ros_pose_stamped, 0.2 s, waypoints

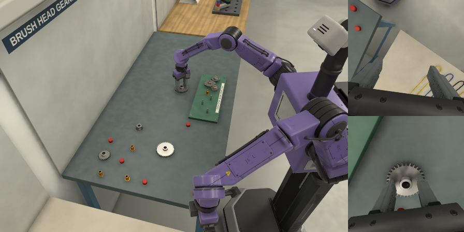R 504 -572 26, 0 0 -100, 88 48 0, 44. L 515 365 240, 0 0 -100, -7 100 0, 94. Base. Camera 618 713 1063, -4 -70 -71, -100 6 -1
right_pose: {position: {x: 0.5039, y: -0.5720, z: 0.0262}, orientation: {x: -0.511, y: -0.860, z: 0.000, w: 0.001}}
right_gripper: {position: 0.0442}
left_pose: {position: {x: 0.5145, y: 0.3648, z: 0.2405}, orientation: {x: -0.037, y: 0.999, z: 0.000, w: 0.000}}
left_gripper: {position: 0.0940}
base: {forward: 0.0000, left: 0.0000, turn_left: 0.000}

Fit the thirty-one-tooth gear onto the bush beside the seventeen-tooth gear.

right_pose: {position: {x: 0.5032, y: -0.5723, z: 0.0234}, orientation: {x: -0.511, y: -0.860, z: 0.000, w: 0.000}}
left_pose: {position: {x: 0.5144, y: 0.3652, z: 0.2404}, orientation: {x: -0.037, y: 0.999, z: 0.000, w: 0.000}}
